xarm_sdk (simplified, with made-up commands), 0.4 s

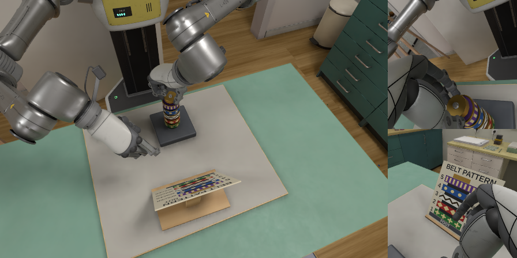R 736 -99 994, -19 48 -85, 94 34 -1, 43, tips 12 10 131, 16 92 132, 7 47 80, -11 43 71. L 623 -4 999, 0 0 -100, 79 61 0, 27, tips 15 -28 134, 26 -73 136, 6 -69 135, -11 -46 60. Base. Camera 1077 -111 1561, -49 20 -84, 34 94 3
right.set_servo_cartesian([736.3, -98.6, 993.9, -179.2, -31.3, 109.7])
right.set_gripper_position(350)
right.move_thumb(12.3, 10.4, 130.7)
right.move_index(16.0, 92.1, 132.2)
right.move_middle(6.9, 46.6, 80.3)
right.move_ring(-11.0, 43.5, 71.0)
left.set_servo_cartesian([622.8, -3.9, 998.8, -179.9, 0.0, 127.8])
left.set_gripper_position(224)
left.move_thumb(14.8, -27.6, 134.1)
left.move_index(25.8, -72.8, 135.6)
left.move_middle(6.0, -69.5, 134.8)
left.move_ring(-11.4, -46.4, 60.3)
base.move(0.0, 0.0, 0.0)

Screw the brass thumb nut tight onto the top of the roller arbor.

right.set_servo_cartesian([736.0, -98.3, 994.1, -179.2, -31.3, 109.7])
right.set_gripper_position(353)
right.move_thumb(11.8, 10.4, 130.7)
right.move_index(16.1, 92.3, 132.1)
right.move_middle(6.9, 46.6, 80.4)
right.move_ring(-10.9, 43.5, 71.1)
left.set_servo_cartesian([621.0, -2.3, 1000.2, -179.8, -0.1, 127.7])
left.set_gripper_position(239)
left.move_thumb(14.8, -26.4, 134.2)
left.move_index(25.8, -73.9, 135.7)
left.move_middle(5.9, -70.4, 134.8)
left.move_ring(-11.5, -46.2, 60.4)
base.move(0.0, 0.3, 0.0)
